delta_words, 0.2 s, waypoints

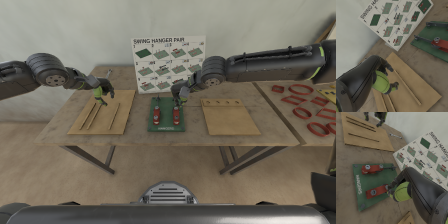R 47 366 356, 1 100 0, -70 1 71, 0, tips 15 37 123, 18 50 125, 6 43 69, -10 41 60, -22 40 54. L -266 350 366, 0 100 0, -26 0 -97, 22, tips 15 -21 124, 15 -72 125, 7 -44 74, -10 -40 66, -21 -39 59. Base. Head 0 50. Camera 463, 0 77 64, 100 0 0

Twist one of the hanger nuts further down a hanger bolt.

R right 0 open 45t499464502i501549501m498524548r500500502l501500502 L right 0 close 1t500500500i500500500m500500500r500500500l500500500 B500500500
